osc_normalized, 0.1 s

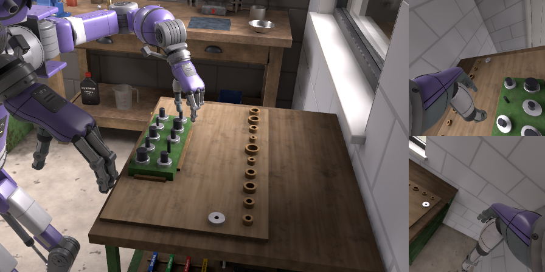R 457 -337 326, 0 0 -100, 100 0 0, 96, tips 15 -12 123, 21 106 124, 4 106 125, -13 107 122. L 487 205 153, -1 0 -100, -77 64 1, 33, tips 15 -13 124, 15 -80 126, 6 -43 74, -10 -40 66. Base. Camera 742 -783 690, -17 84 -51, 97 22 4

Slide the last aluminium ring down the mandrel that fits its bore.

[0.000, 0.000, 0.000, 0.000, 0.000, 0.000, -1.00, 0.000, 0.000, 0.000, 0.000, 0.000, 0.000, 0.000, 0.000, 0.000, 0.000, 0.000, 0.000, 0.075, -0.132, -0.017, 0.000, 0.000, 0.000, 0.30, 0.000, 0.000, 0.000, 0.000, 0.000, 0.000, 0.000, 0.000, 0.000, 0.000, 0.000, 0.000, 0.000, 0.000, 0.000]
